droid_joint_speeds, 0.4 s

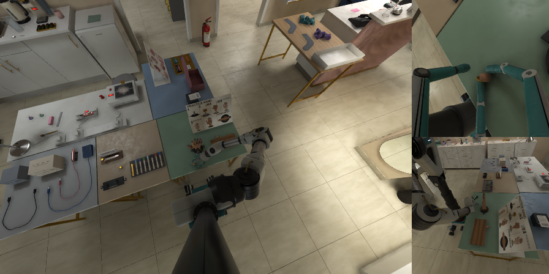R joints 54 49 -113 98 -75 16 -83, 319 -9 21, -1 66 -75, 23 -73 -65, 34, tips 0 -29 199, 18 8 199, -19 11 199. Torso joints 513. Base. Camera 31 -30 1234, 37 -13 -92, -34 -94 0

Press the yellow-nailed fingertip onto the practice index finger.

[0.10, -0.28, 0.30, 0.22, -1.28, 0.98, 1.76, 0.80, 0.000, 0.004, 0.000, 0.000, 0.000, 0.000, 0.000, 0.000, 0.000, 0.002, 0.000, 0.000, 0.000]
